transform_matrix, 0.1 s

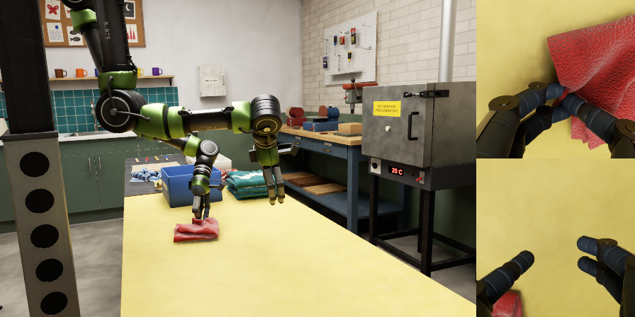R 427 -353 963, 14 -3 -99, -39 -92 -3, 44, tips 0 -31 146, 12 30 147, -12 30 146. L 344 -42 822, -10 -10 -99, -69 -71 14, 0, tips 0 15 143, 12 1 145, -12 9 141. Base. Camera -111 -1113 1227, 49 86 -17, 86 -50 -4
right matrix: 0.912 -0.386 0.139 0.427 -0.386 -0.922 -0.030 -0.353 0.140 -0.027 -0.990 0.963; gripper: 0.044; thumb: 0.000 -0.031 0.146; index: 0.012 0.030 0.147; middle: -0.012 0.030 0.146
left matrix: 0.713 -0.694 -0.098 0.344 -0.701 -0.707 -0.098 -0.042 -0.001 0.139 -0.990 0.822; gripper: 0.000; thumb: 0.000 0.015 0.143; index: 0.012 0.001 0.145; middle: -0.012 0.009 0.141
base: 0.000 0.000 0.000

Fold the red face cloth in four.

left matrix: 0.713 -0.694 -0.098 0.343 -0.701 -0.706 -0.097 -0.043 -0.002 0.138 -0.990 0.826; thumb: 0.000 -0.003 0.134; index: 0.012 0.018 0.136; middle: -0.012 0.016 0.136
